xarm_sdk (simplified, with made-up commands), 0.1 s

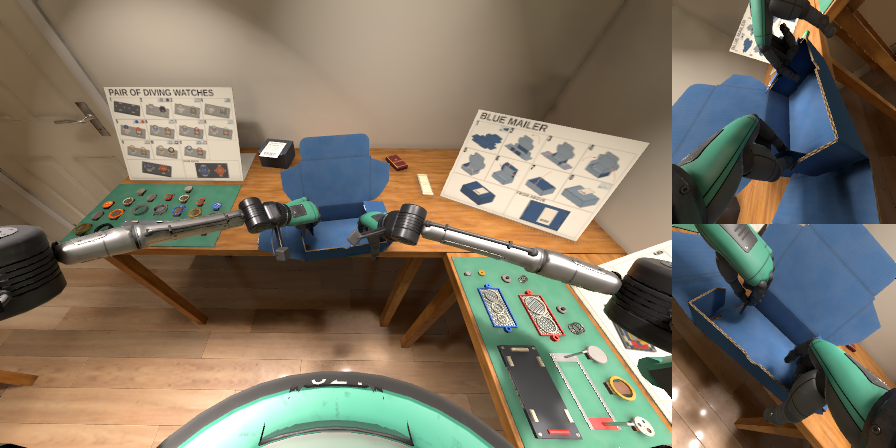R 462 -86 938, 2 2 -100, 95 31 3, 52, tips 15 0 125, 15 92 126, 6 43 74, -10 40 66, -21 39 59. L 535 80 928, 42 0 -91, -41 89 -19, 0, tips 15 -42 123, 16 -53 125, 6 -45 63, -10 -43 56, -22 -42 51. Base. Head 0 48. Camera 85 0 1449, 66 0 -75, 0 -100 0
right.set_servo_cartesian([462.1, -86.5, 938.3, 178.4, -0.7, 108.2])
right.set_gripper_position(464)
right.move_thumb(15.0, 0.4, 124.6)
right.move_index(14.8, 92.2, 125.6)
right.move_middle(6.4, 43.3, 74.0)
right.move_ring(-9.6, 40.3, 65.9)
right.move_little(-21.2, 38.7, 59.2)
left.set_servo_cartesian([535.2, 79.7, 927.8, -168.3, 21.9, -151.1])
left.set_gripper_position(0)
left.move_thumb(14.5, -42.0, 123.3)
left.move_index(16.5, -53.3, 124.6)
left.move_middle(6.4, -44.9, 63.1)
left.move_ring(-10.1, -43.0, 55.8)
left.move_little(-22.0, -41.7, 50.5)
base.move(0.0, 0.0, 0.0)
head.move(0.1, 48.0)

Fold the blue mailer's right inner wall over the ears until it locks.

right.set_servo_cartesian([460.3, -86.4, 939.0, 178.4, -0.8, 108.2])
right.set_gripper_position(461)
right.move_thumb(15.1, 0.5, 124.6)
right.move_index(14.8, 92.4, 125.6)
right.move_middle(6.4, 43.3, 73.4)
right.move_ring(-9.5, 40.3, 65.4)
right.move_little(-20.8, 38.7, 59.3)
left.set_servo_cartesian([534.9, 79.2, 926.8, -168.3, 21.7, -151.2])
left.move_thumb(18.3, -64.0, 113.3)
left.move_index(23.3, -23.2, 106.0)
left.move_middle(6.3, -44.9, 63.0)
left.move_ring(-10.2, -43.2, 55.7)
left.move_little(-21.6, -41.8, 50.5)
base.move(-0.1, 0.0, 0.0)
